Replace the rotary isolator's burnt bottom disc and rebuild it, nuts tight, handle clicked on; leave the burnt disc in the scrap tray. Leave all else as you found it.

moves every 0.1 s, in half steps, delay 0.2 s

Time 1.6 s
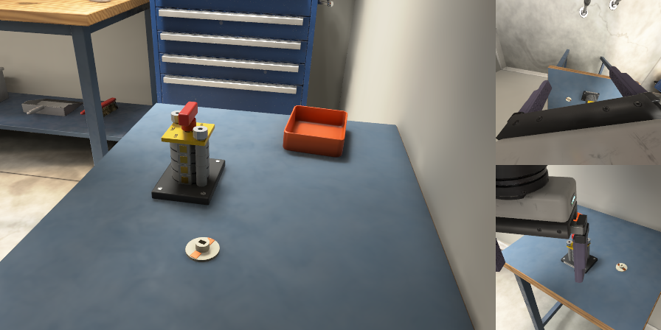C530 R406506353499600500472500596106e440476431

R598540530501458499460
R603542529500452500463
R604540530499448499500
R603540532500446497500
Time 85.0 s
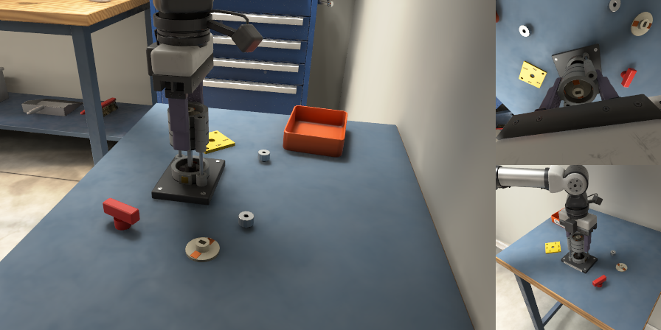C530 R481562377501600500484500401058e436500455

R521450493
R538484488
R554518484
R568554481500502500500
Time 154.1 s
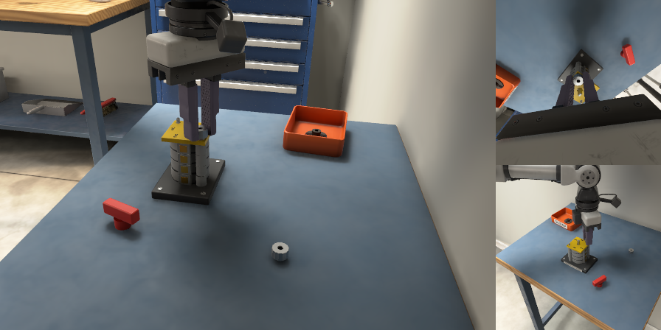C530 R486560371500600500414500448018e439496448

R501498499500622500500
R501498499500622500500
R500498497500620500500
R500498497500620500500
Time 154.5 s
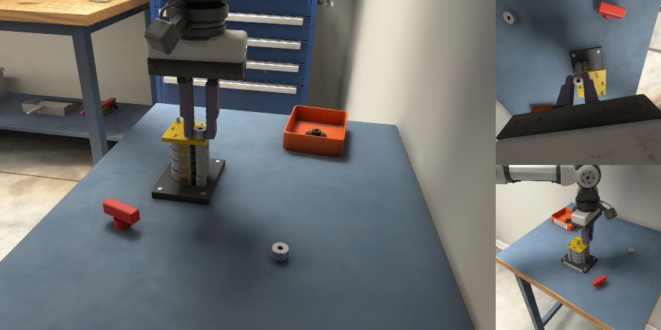C530 R486560371500600500402500519018e440498448

R499498499500622500500
R500498500500622500500
R500498500500622500500
R499498499500620500500
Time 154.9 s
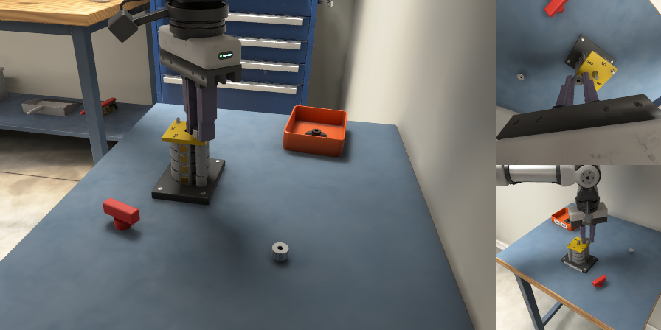C530 R486560371500600500448500586018e440500448

R499498499500620500500
R499498499501622499500
R500498500501614499510
R500498500500574500506
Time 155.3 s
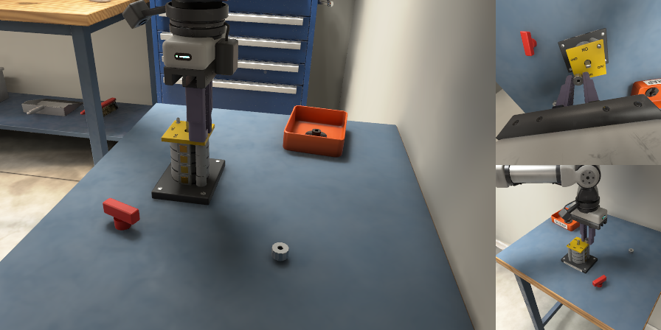C530 R486560371500600499529501596018e440501449

R500498500501532501500
hold
hold
hold
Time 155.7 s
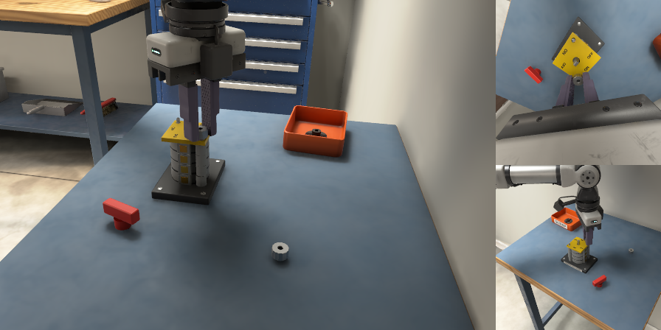C530 R486560371500600500575500567018e440502448

hold
hold
hold
hold
hold
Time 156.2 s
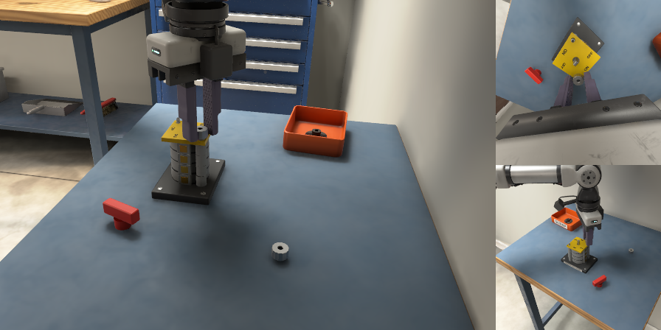C530 R486560371500600500574500567024e440502448

hold
R500500500499454499500
R500500500499408499500
R500500500500382500500e500500500
R500500500500380500500
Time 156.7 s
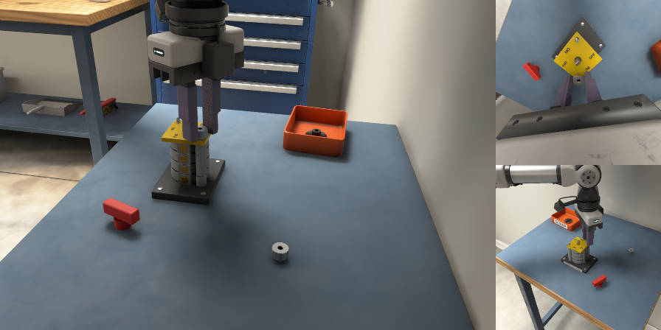C530 R486560371500600500560500580024e440502448

R500500500500380500500
R500500500500380500500
R500500500500380500500
R500500500500380500500
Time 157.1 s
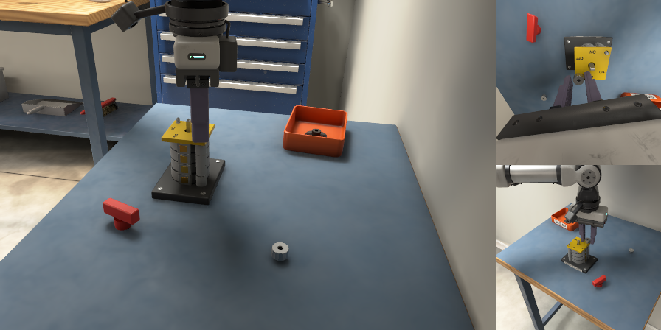C530 R486560371500600500482500598024e440501448

R500500500500380500500
R500500500499380499500
R500500500499380499500
R500500500500380500500
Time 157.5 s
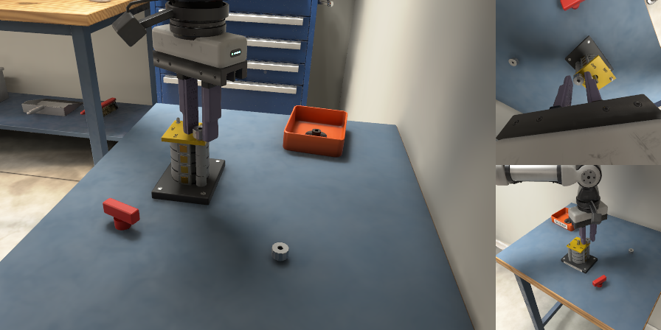C530 R486560371500600500415500553024e440499448

R500500500500380500500
R500500500500380500500
R500500500499380499500e499494501
R500500500499380499500
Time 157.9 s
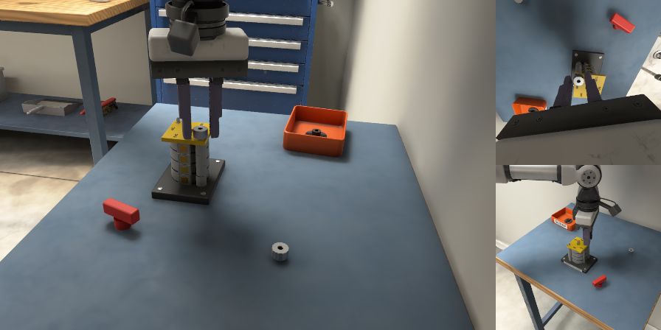C530 R486560371500600500407500463024e439496448

R500500500500380500500
R500500500500380500500
R500500500500380500500
R500500500500382500500
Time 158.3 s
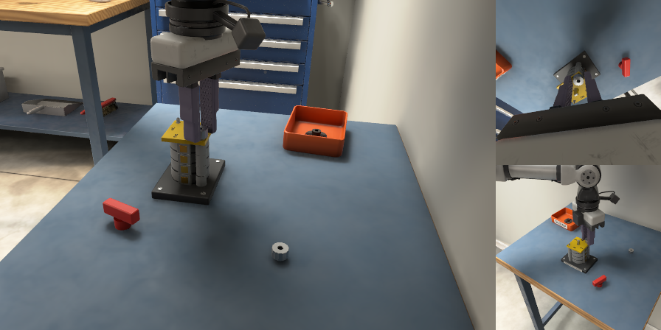C530 R486560371500600500455500411024e439495448

R500500500500382500500
R500500500499380499500
R500498500499380499500
R499500501500380500500
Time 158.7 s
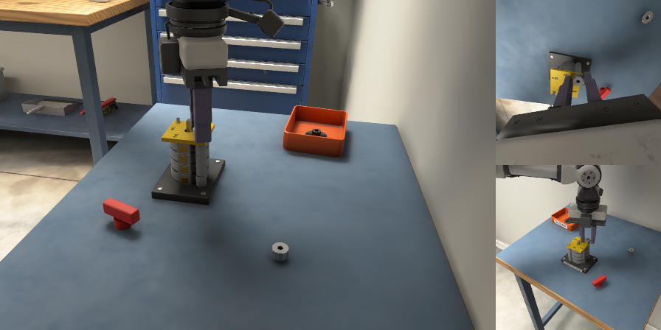C530 R486560371500600500535500406024e439491447

R500500500500380500500
R500500500500386500476e499488496
R500500500500420500500
R500500500500458500500
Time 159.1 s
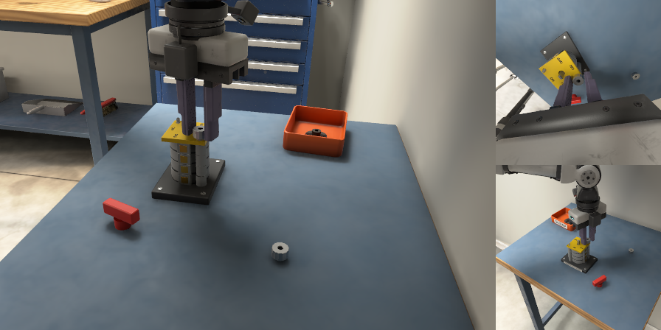C530 R486560371500600500593500463024e438487446

R500500500500486500500
hold
hold
hold
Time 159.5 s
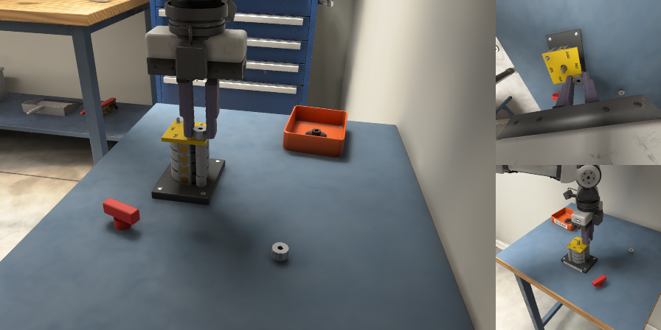C530 R486560371500600500599500490018e438486446

hold
R500500500500546500500
R500500500500594500500
R500500500500620500500
R500500500500620500500
R500500500500620500500
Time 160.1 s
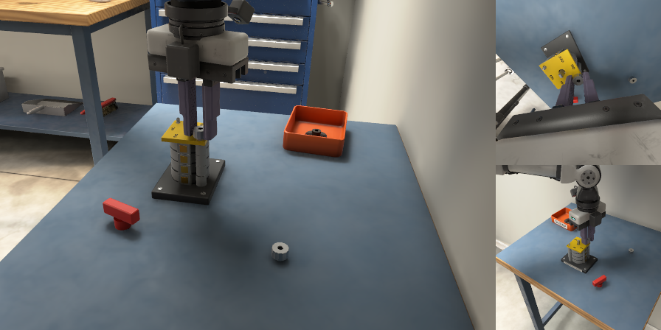C530 R486560371500600500587500451018e438488446

R500500500500622500500
R500500500501622501500
R500500500501620501500
R500500500500620500500
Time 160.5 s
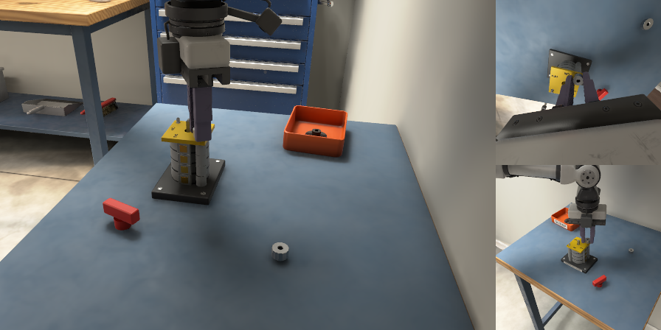C530 R486560371500600499522499403018e439491448

R500500500500622500500
R500500500500622500500
R500500500500622500500
R500500500500620500500
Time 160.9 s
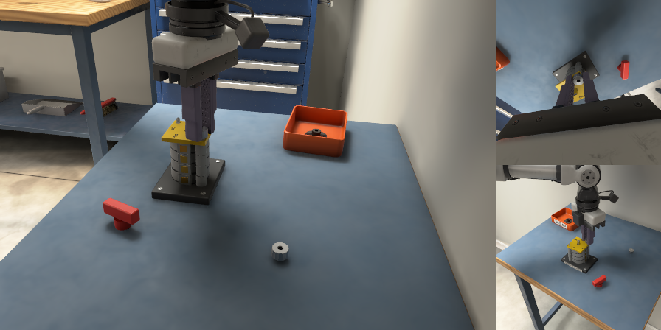C530 R486560371500600500443500418018e439494448

R500500500500618500500
R500500500500602500500
R500498500500586500500
R500498500500576500500
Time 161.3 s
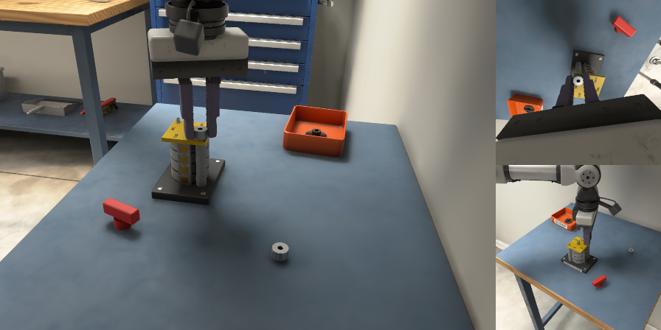C530 R486560371500600500400500493018e439497448

R500498500500572500500
R500498500500572500500
R500498500500572500500
R500498500500572500500
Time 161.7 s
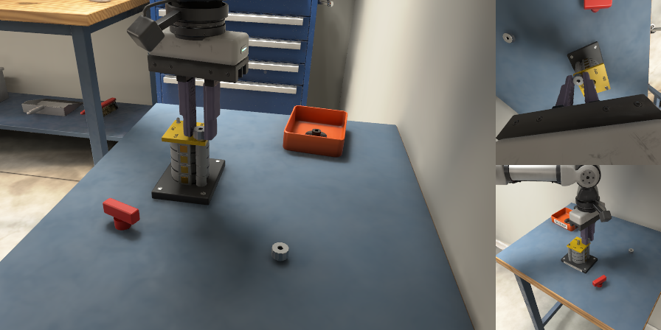C530 R486560371500600499410500543018e440499448

R500498500500570500500
R500498500500554500500
R500498500500538500500
R500498500500528500500
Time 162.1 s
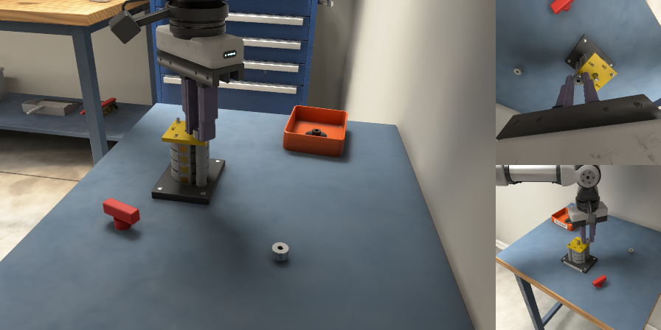C530 R486560371500600500436500576018e440499448

R500500500500498500500
hold
hold
hold
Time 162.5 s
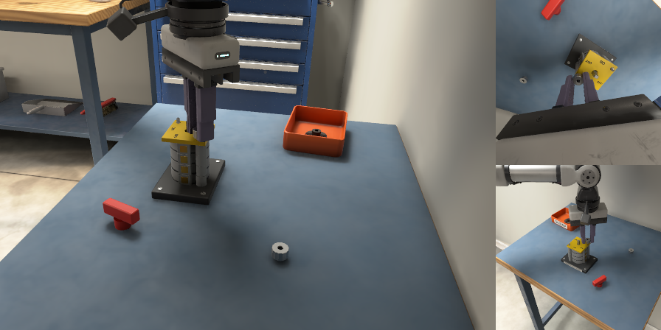C530 R486560371500600500443500582018e440500448

hold
R500500500500498500510
R500500500500500500506
R500500500500500500500
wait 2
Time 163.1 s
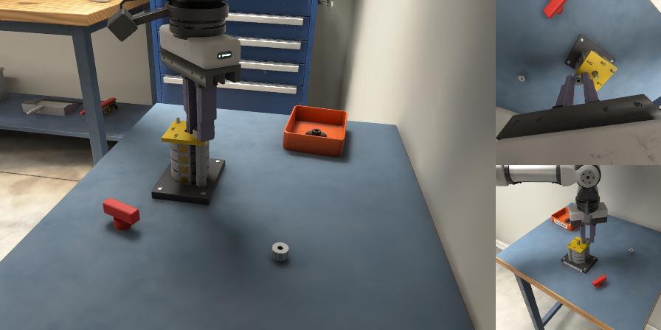C530 R486560371500600500442500581018e440500448

hold
hold
hold
R500480500500496500500
R503464497500490500510
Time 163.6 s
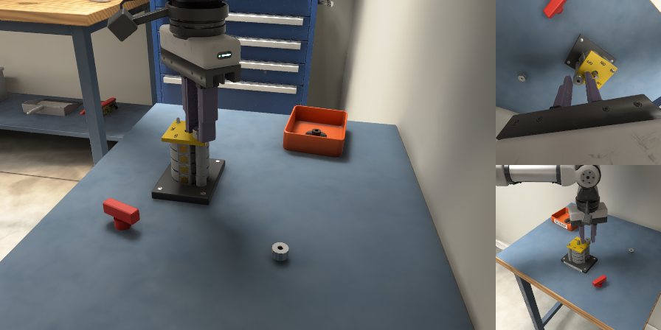C530 R486560371500600500442500581024e440500448

R512462483500476500500
R523478469500460500500
R535496453500438500500
R543512444500420500500
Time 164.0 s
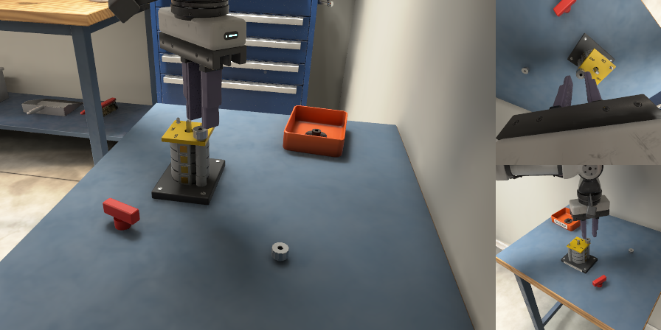C530 R487554369500600499433500574024e440497447

R545524440500408500500
R544528441499404499500
R541530444500402497500
R541530447500400497500
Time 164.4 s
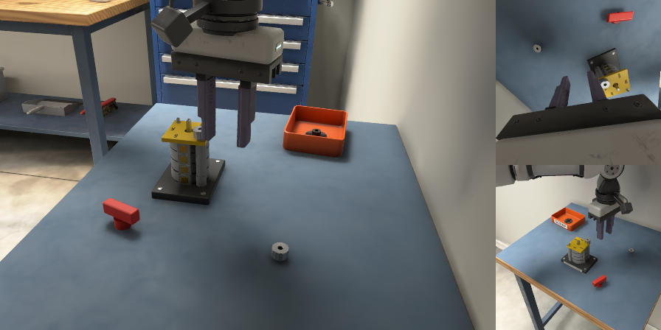C530 R497558357499600500402499519034e445498430

R541534447500400500500
R541538447499402499500
R541542447499410499500
R539544448499420499500
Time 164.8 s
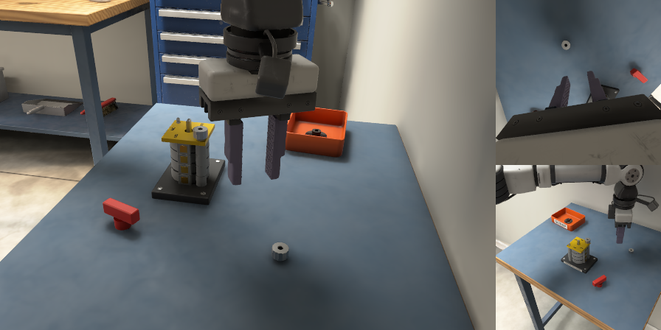C530 R504564348499600500409499459034e446500419

R529542461499440499500
R517536478501462499500
R507520493501482499500
hold
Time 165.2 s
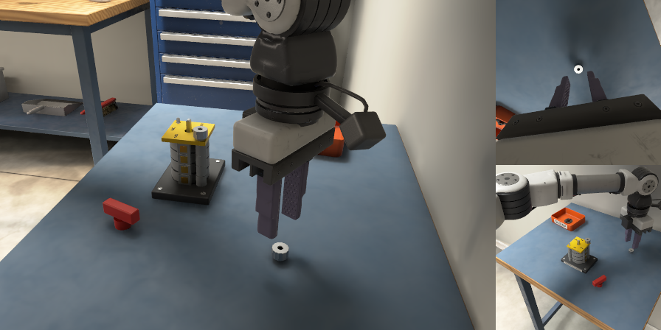C530 R511573339500600500441500419034e446507401

R500500500499500499500
hold
hold
hold
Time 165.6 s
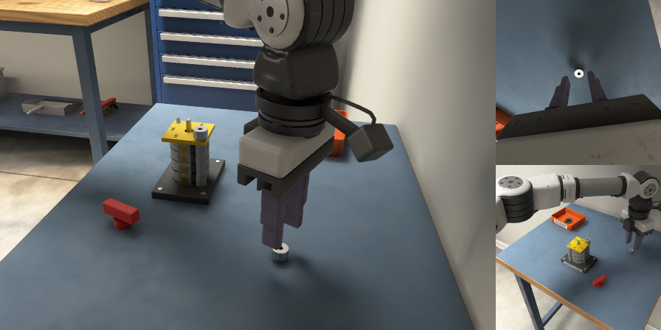C530 R511574338500600500443500418034e446507400

hold
R501518499
R500534497
R500540497
R500532500
R500518500
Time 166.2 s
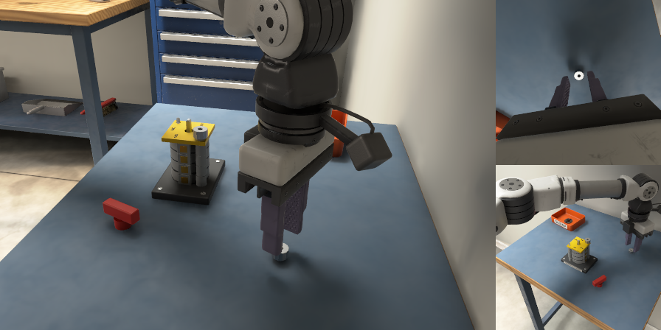C530 R511577338500600500443500418034e446509400

hold
hold
R500500500500500500466
hold
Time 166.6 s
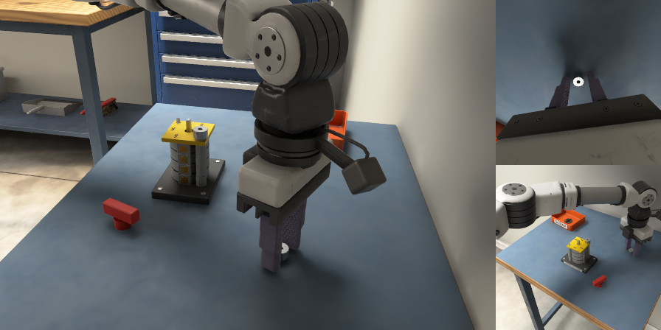C530 R511581338500600500443500418034e446511399

hold
hold
hold
hold
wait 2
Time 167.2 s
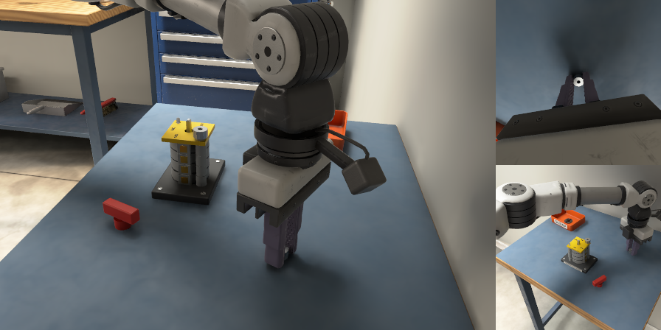C530 R511581338500600500443500418018e446511399

R499478501500492500500
R497454506500480500500
R487426521500458500500
R471416539500438500500
R456422561500418500500
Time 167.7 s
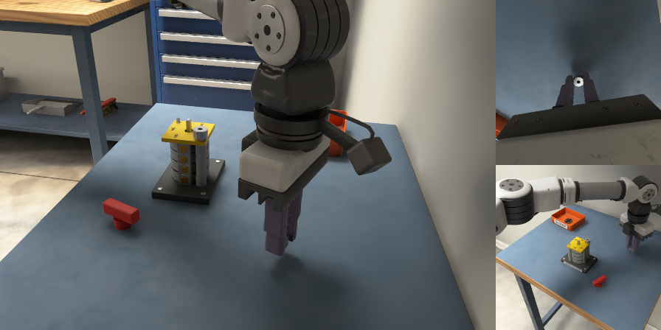C530 R510574339500600500455500411018e446507403

R445434573499408501500
R441450580499402501500
R439460581500400503500
R439468584500398503500
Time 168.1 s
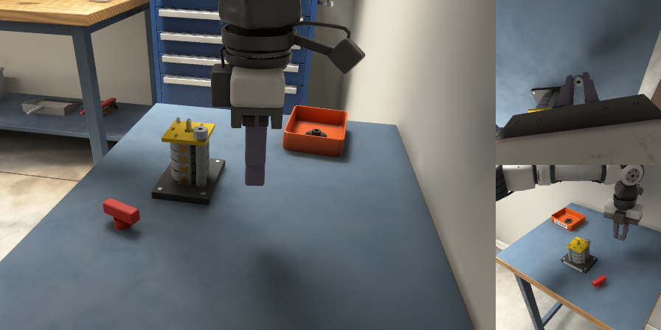C530 R500559352501600500514499401018e445495425

R438472585500400503500e469464597
R433478589500402500500e460464600
R432486591500406500500
R439500584500422503500
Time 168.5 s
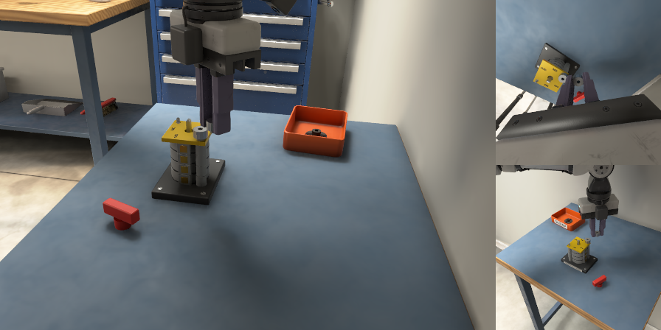C530 R489554367501600500568499427018e441489440

R449510568500442503500
R468522542500464503500
R484528521500478500500
R496522507
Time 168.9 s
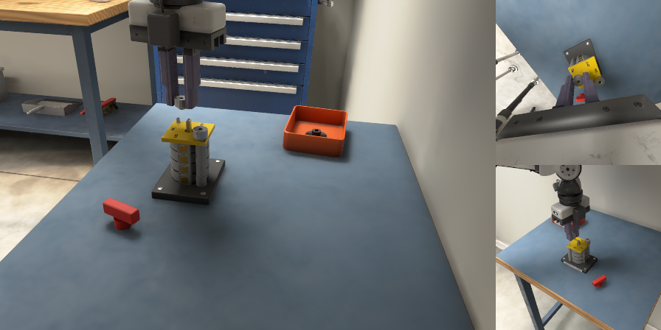C530 R478554382500600500595500468018e432483457

hold
hold
hold
hold
hold
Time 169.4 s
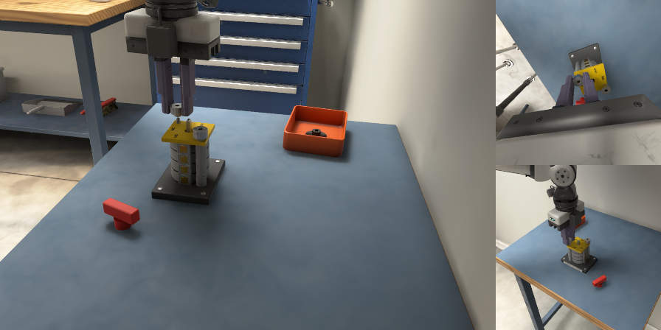C530 R477557384500600500597500474018e430484459

hold
R500506500
R499510499
R499514499
R500512500
R500510500
hold
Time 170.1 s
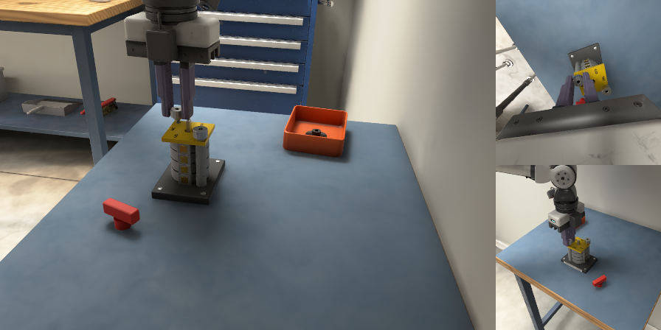C530 R477559384501600500597500474018e431485459

hold
R500506500500546500500
R501506499501592501500
R500506497501616501500
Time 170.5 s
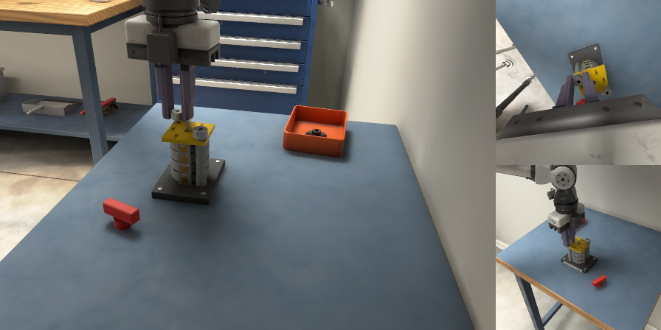C530 R477559384501600500594500465018e431485460

R500504497500618500500
R500504497499620501500
R499504499500620503500
R499504499501620501500
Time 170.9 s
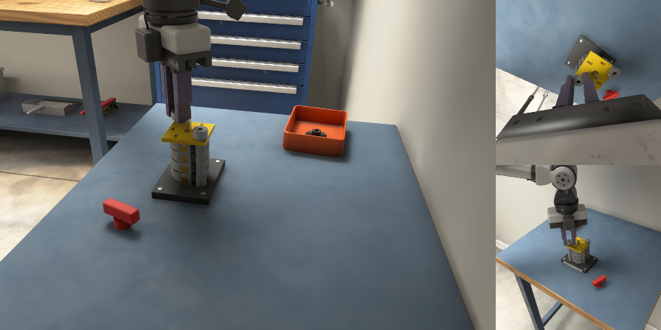C530 R477559383501600500540500408018e432489460

R499504499500620500500
R499504499501620501500
R499504499501620501500
R499504499500620503500
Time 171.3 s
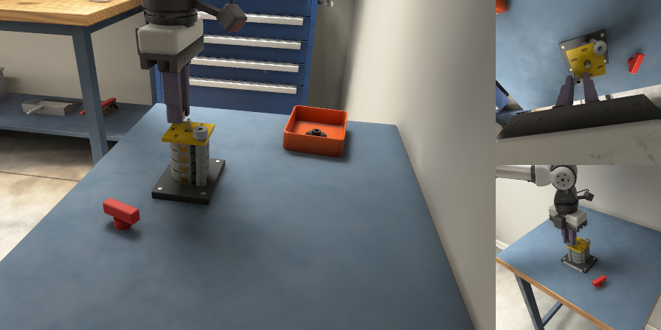C530 R477559383501600500461501408018e432492461

R499504499500620503500
R499504499501620501500
R499504499500620500500
R499504499501620501500
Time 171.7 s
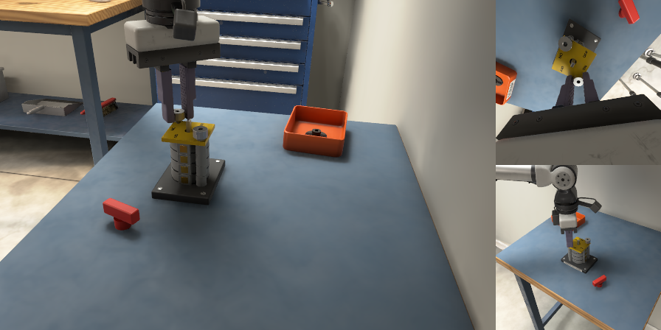C530 R477559383500600500410500457018e432495461

R500504500501620501500
R500504500500620503500
R500504500499620501500
R500504500500620500500
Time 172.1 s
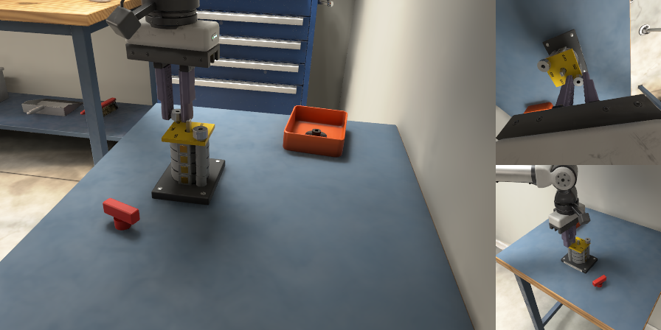C530 R477560383500600500407500536018e433497461

R500504500501620501500e503522500
R500504500501620501500
R500504500501620501500
R500504500501620501500
